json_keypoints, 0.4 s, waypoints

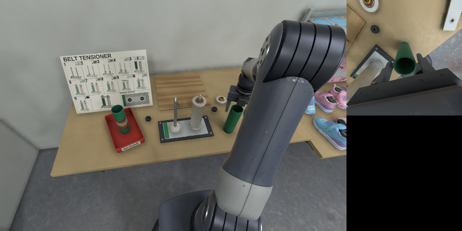R 469 -207 148, -1 -1 -100, -45 -89 1, 68. Base. Head -8 51. Camera 16 142 729, 62 -9 -78, -14 -99 0
{"arm": {"points": [469.4, -206.0, 268.3, 488.3, -167.2, 147.9, 448.9, -246.1, 148.6]}, "base": [0.0, 0.0, 0.000], "head": [-0.140, 0.890]}

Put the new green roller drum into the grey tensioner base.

{"arm": {"points": [469.9, -206.0, 267.8, 482.6, -179.8, 147.6, 455.7, -233.6, 148.1]}, "base": [0.0, 0.1, 0.000], "head": [-0.142, 0.889]}
